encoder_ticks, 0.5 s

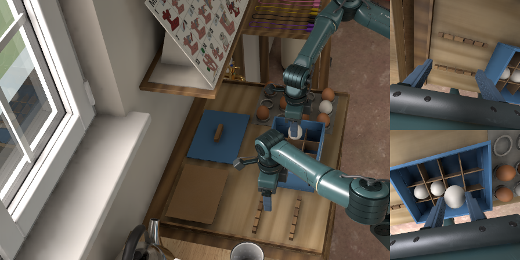R joints 110 29 -112 97 -74 77 -106, 466 -109 140, 0 0 -100, -19 -98 0, 40. L joints 106 27 -110 79 -74 80 -143, 539 144 140, 0 0 -100, -19 -98 0, 86. Torso joints 397. Base. Camera 513 1111 1428, 15 -68 -72, -99 -10 -11
3302,2375,775,3154,1211,2920,844,40,3250,2351,793,2943,1210,2963,423,86,397,0,0,2048

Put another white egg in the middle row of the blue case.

3229,2365,743,3151,1143,2855,862,38,3250,2351,793,2944,1210,2963,423,86,397,0,0,2048
